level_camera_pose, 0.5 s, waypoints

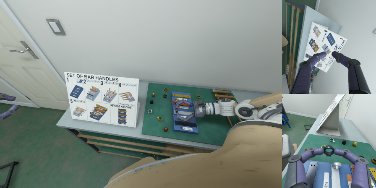R 196 503 314, -91 39 17, 12 -14 98, 24, tips 0 -21 130, 0 20 130. L -439 282 204, 22 67 71, -33 -64 70, 14, tips 0 16 146, 0 -15 147. Base. Head -26 49. Camera 1412, 0 75 66, 100 0 0
R549626329409539517512486598024t500500500i500500500 L390571301522567571467436570014t500500500i500500500 B500500500 E500500

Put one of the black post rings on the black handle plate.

R552635318403522514514501599009t500505498i500492497 L390571301522567571466436570014
